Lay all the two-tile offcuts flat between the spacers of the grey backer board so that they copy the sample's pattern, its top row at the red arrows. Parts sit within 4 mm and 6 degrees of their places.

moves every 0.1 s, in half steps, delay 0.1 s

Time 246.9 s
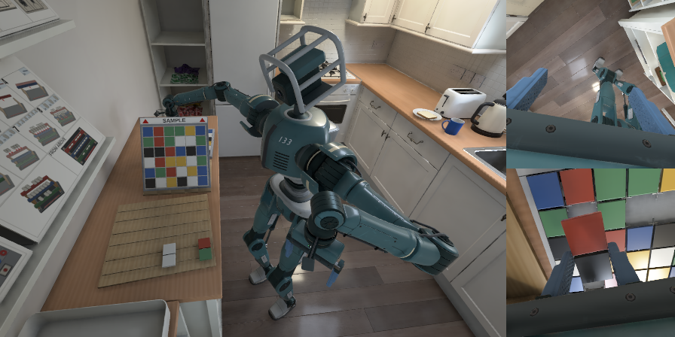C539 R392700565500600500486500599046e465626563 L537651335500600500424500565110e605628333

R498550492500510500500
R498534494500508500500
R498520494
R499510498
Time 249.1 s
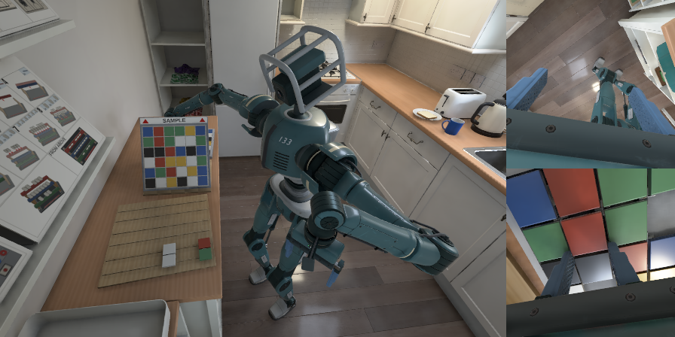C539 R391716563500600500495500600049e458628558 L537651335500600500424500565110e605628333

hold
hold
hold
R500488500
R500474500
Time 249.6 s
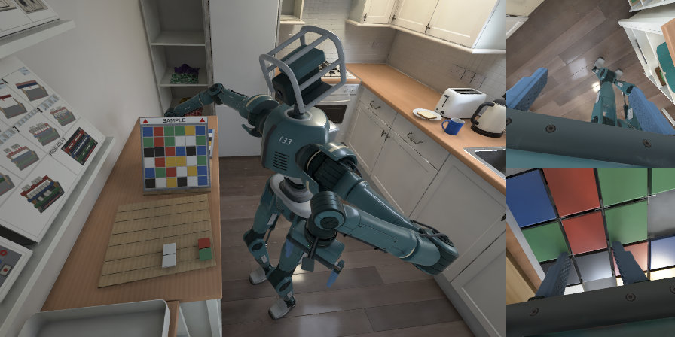C539 R391716563500600500494500600057e458628558 L537651335500600500424500565110e605628333

R501456504500496500500
R504442507500490500500
R504420507500484500500
R500400506500480500500
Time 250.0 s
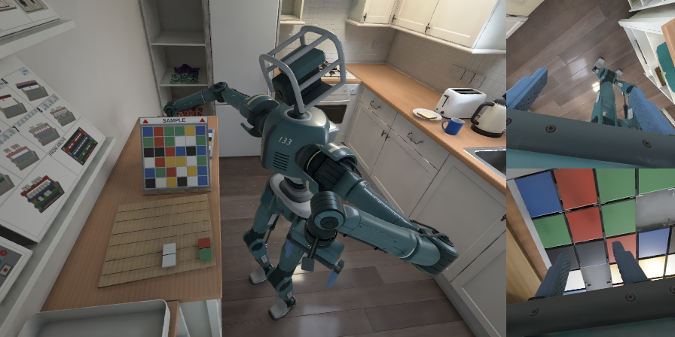C539 R392705564500600500489500599057e462627561 L537651335500600500424500565110e605628333

R490382503500476500500
R481374500499474498500
R472372492499472498500
R468372485501472497500
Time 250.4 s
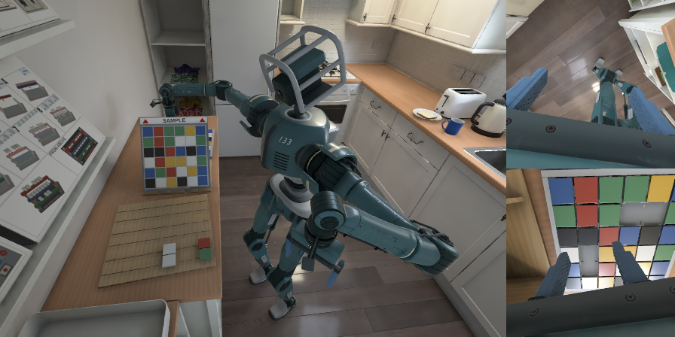C539 R389680564499600500471500596057e465625564 L537651335500600500424500565110e605628333

R466372477501470497500
R465374469499468498500
R474378456499466498500e455450451
R486384442500464500500e468446460
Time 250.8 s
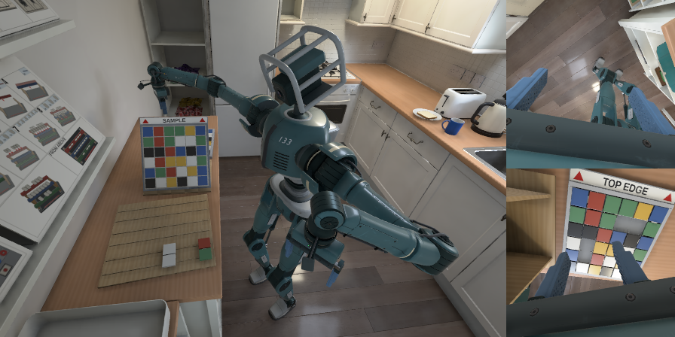C539 R383652559500600499450500587057e456619556 L537651335500600500424500565110e605628333

R504398419500464500500
R519420402500464500500
R529446386500466500500e506476498
R537470377500468500500e506476500
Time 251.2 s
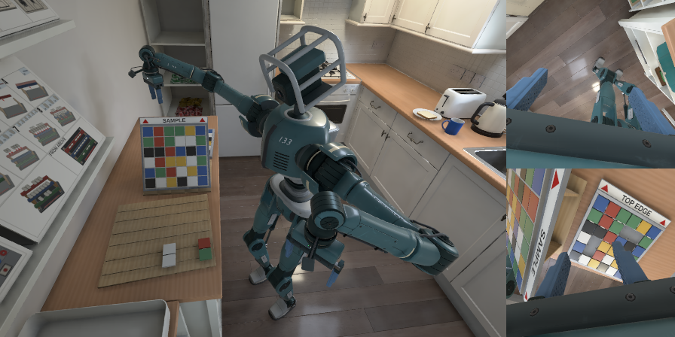C539 R385632541499600500429499570057e452610550 L537651334500600500424500565110e605628333

R541488372499470498500e503484497
R543498371499472498500
R543506369497472499500
R543512369497472499500
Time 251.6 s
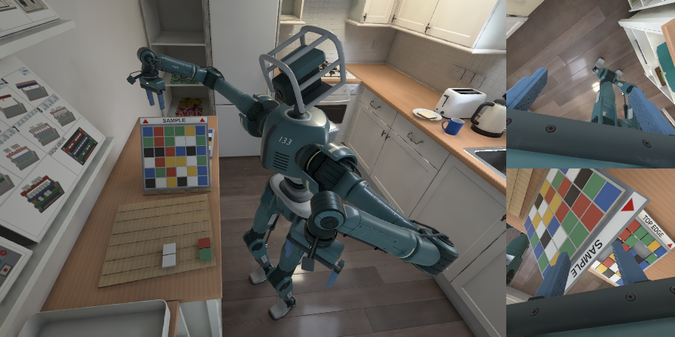C539 R394629514499600501415499553057e452606549 L537651334500600500424500565110e605628333

R543516369497472499500
R540518368497472499500
R538522368497474499500e471476448
R538526367497474499500e471474440
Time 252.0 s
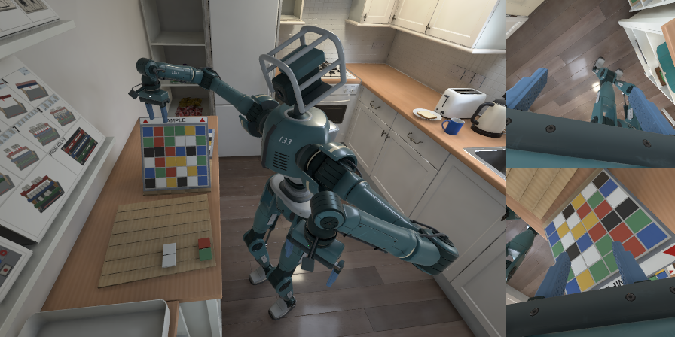C539 R403632487499600501406499534057e448604543 L537651335500600500424500565110e605628333

R534530368497476499500e468478430
R530538369497478499500
R522546371497482499500
R519556373497484499500
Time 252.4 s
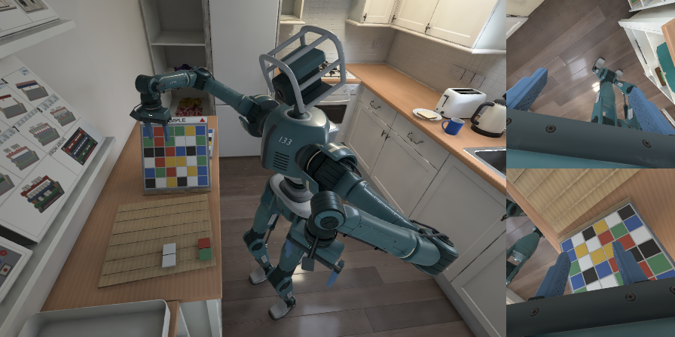C539 R410639459499600501401499517057e441599528 L537651335500600500424500565110e605628333

R516566378497484499500
R516578384497486499500
R516586392497488499500e481522407
R516594397497488499500
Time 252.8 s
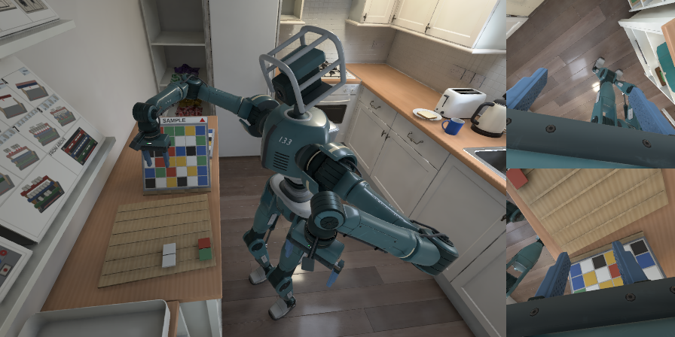C539 R413653434500600501400500506057e435601508 L537651335500600500424500565110e605628333

R517598400498488501500
R518602404498488501500
R517604409497486499500
R518608410497486499500
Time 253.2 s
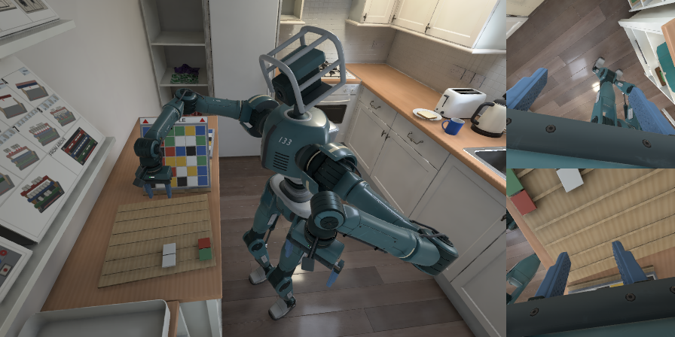C539 R417673413500600501400500496057e433609488 L537651335500600500424500565110e605628333

R520608412498486501500
R521608414498488501500
R520598423498488501500
R517588434498488501500
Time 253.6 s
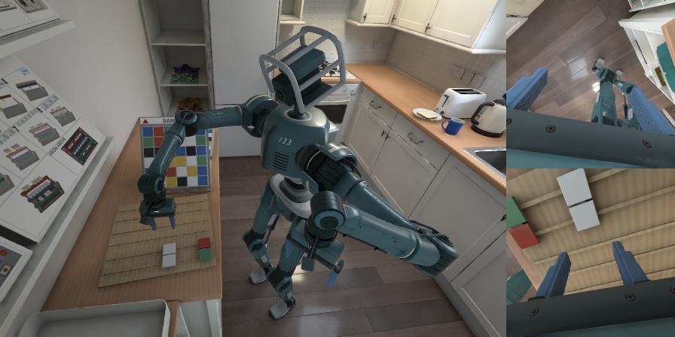C539 R421695395500600501401500486057e437622468 L537651334500600500424500565110e605628333

R513570448498492501500
R510556459498494501500
R506540473498496501500
R505526482
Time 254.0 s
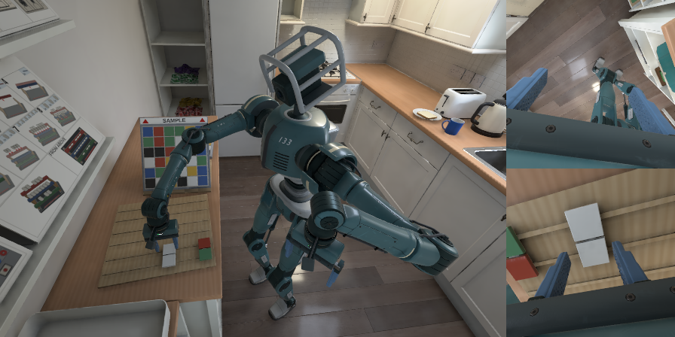C539 R423709384500600500402500480057e445634454 L537651334500600500424500565110e605628333

R501512491500498500500
hold
hold
hold
R499516504
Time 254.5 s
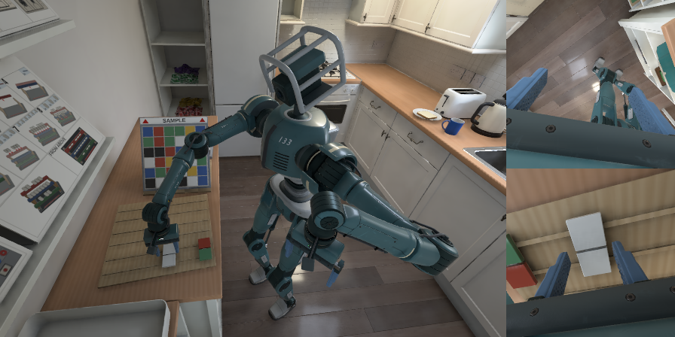C539 R424711383500600500402500479057e448637451 L537651335500600500424500565110e605628333

R500530506
R500528506
R501514502
R500506500
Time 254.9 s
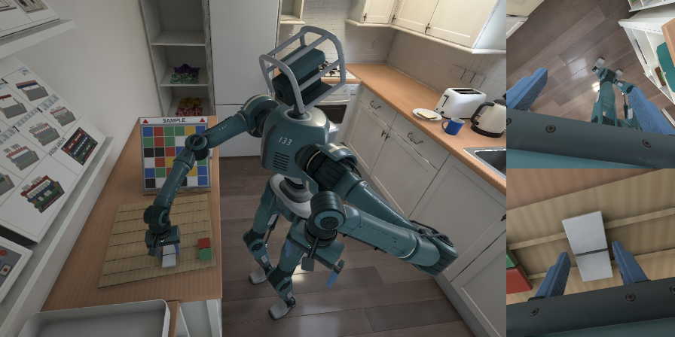C539 R424715384500600500402500479057e448639451 L537651335500600500424500565110e605629333

hold
hold
R500500500500500500481
hold
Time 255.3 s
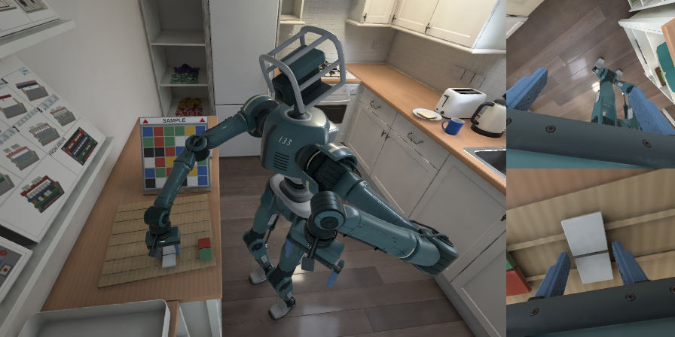C539 R424716384500600500402500479057e448640451 L537651335500600500424500565110e605629333

hold
hold
hold
hold
R500488500
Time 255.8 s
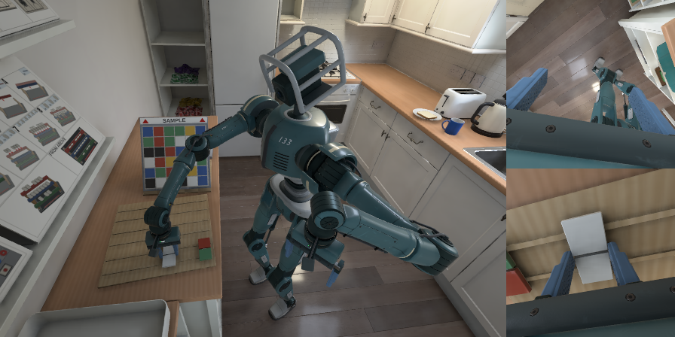C539 R424716384500600500402500479046e448640451 L537651335500600500424500565110e605629333

R499474503
R494460514
R488450529500502500500
R483432545500504500500
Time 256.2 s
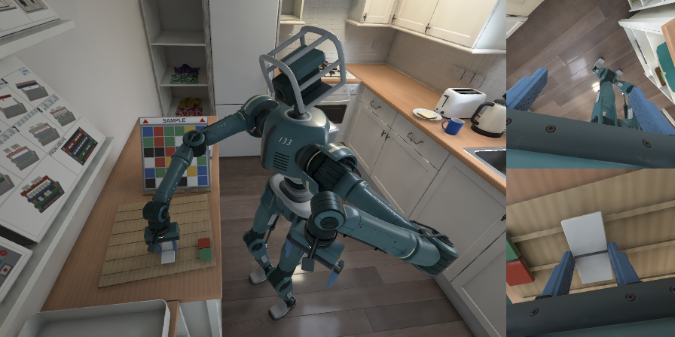C539 R423710386500600500402500479046e446636454 L537651334500600500424500565110e605629333

R481418558500506500500
R476404570500506500500e460428580
R477396579500506500500e468422584
R476392585502506499500e476432591
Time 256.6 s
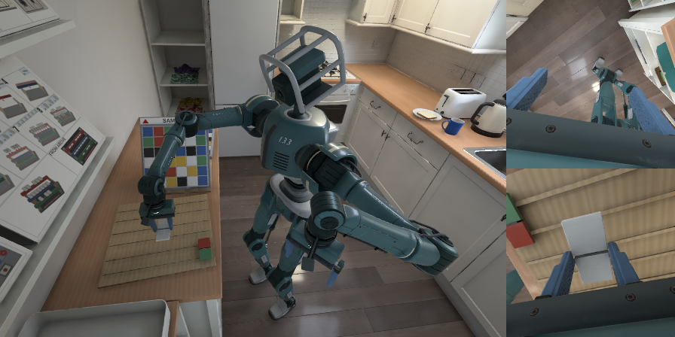C539 R418692399499600500401499483046e437624468 L537651334500600500424500565110e605628333

R477392587502506499500e485440591
R478396589501506497500e493444590
R479398593500506500500
R482402596
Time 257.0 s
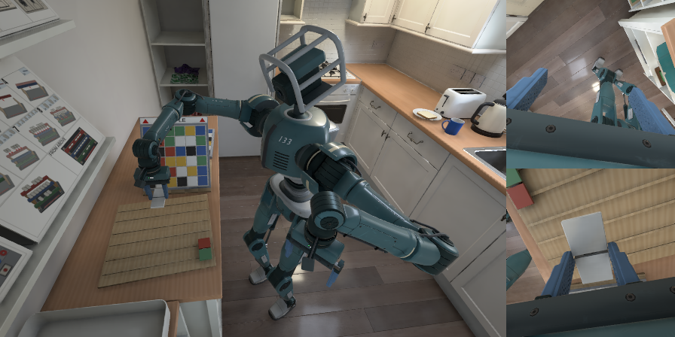C539 R414669418500600500401500487046e433610488 L537651334500600500424500565110e605628333

R481404598502504499500
R480410603
R477416608502504499500
R475426615
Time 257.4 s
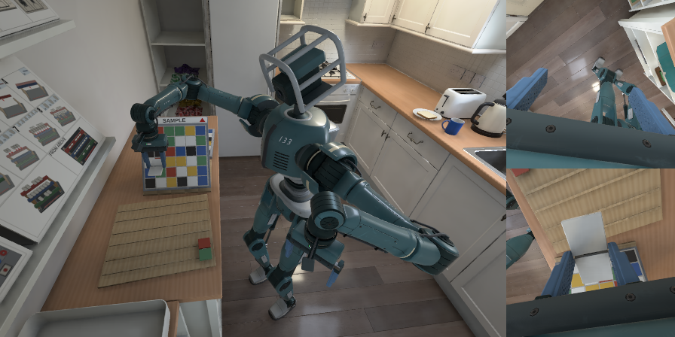C539 R410650440499600500401499490046e435602508 L537651334500600500424500565110e605628333

R473436620502502499500
R468450623502504499500e529498579
R463460629e532502576
R462468632
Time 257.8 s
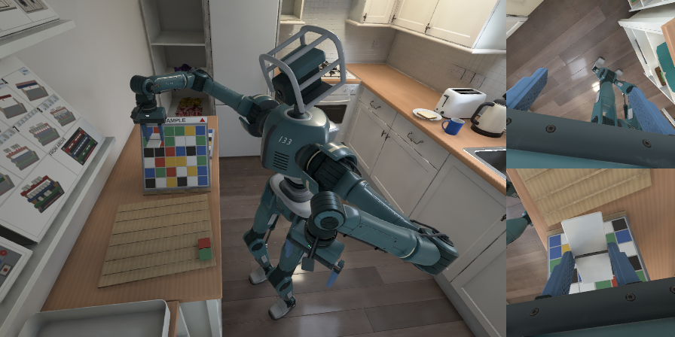C539 R404637465500600500400499492046e440600526 L537651335500600500424500565110e605628333

R461472630502502499500
R459476630502504499500
R459480628
R465484614502502499500
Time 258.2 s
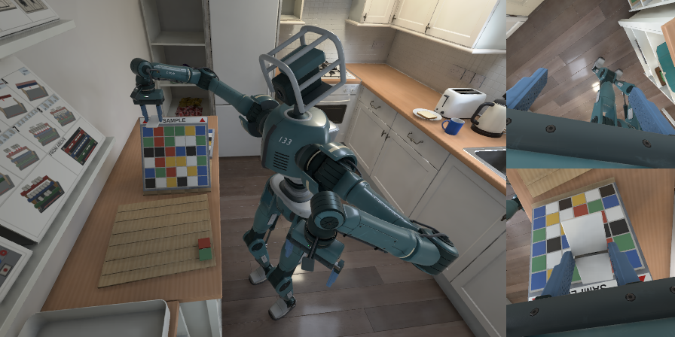C539 R396631493500600499400500494046e446603540 L537651335500600500424500565110e605628333

R471486595
R479490567501502502500
R486494542
R491496519
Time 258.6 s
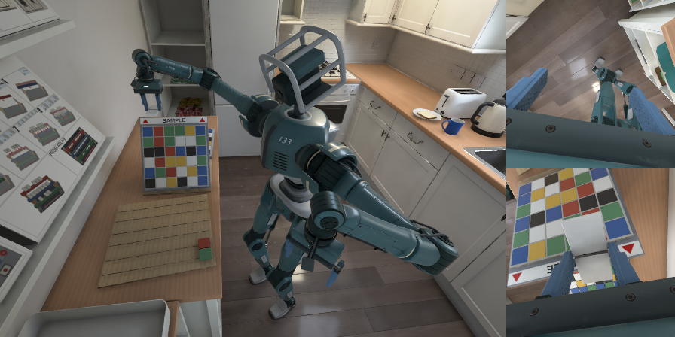C539 R390629511500600499400500495046e449606545 L537651335500600500424500565110e605628333

R497498505502500499500
R500500500
Re502490499
hold
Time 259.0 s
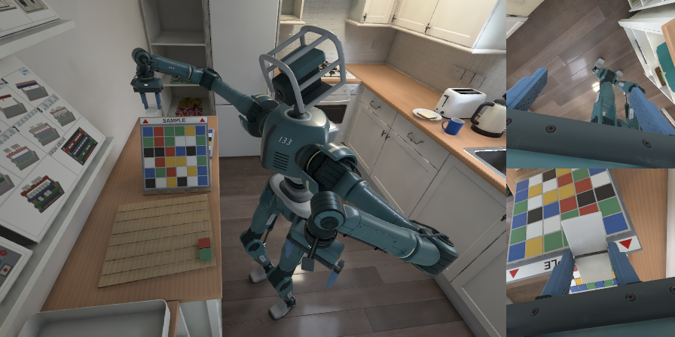C539 R390629513500600500400500495046e449606545 L537651334500600500424500565110e605628333

hold
hold
hold
B498496500
B495489500
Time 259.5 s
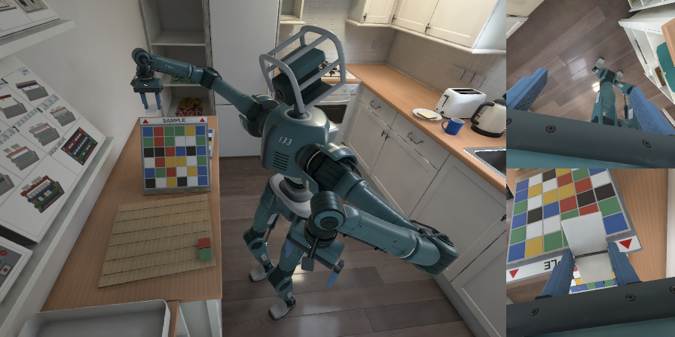C539 R390629513500600500400500495046e450604545 L537651335500600500424500565110e605628333

B492480500
B490474500
B488470500
B487469499
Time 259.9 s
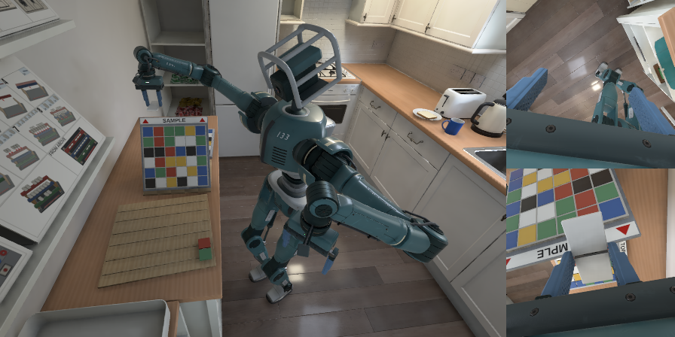C539 R388629522500600500400500495046e449604553 L536651344500600500424500565110e604628341

B487469499
B489473500
B492478500
B494486500
